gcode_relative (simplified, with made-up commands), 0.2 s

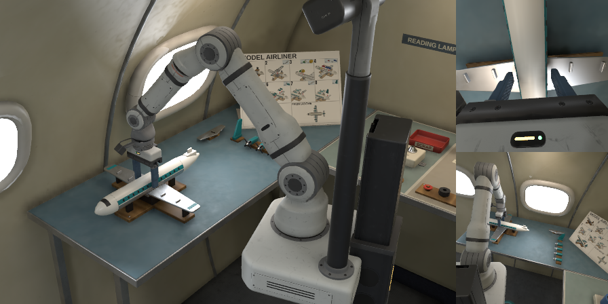R 581 -60 91, -1 0 -100, 95 -31 -1, 68. Base. Camera -248 1312 1080, 32 -81 -49, -93 -37 0

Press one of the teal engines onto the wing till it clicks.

G91 G1 X0.5 Y-0.1 Z12.9
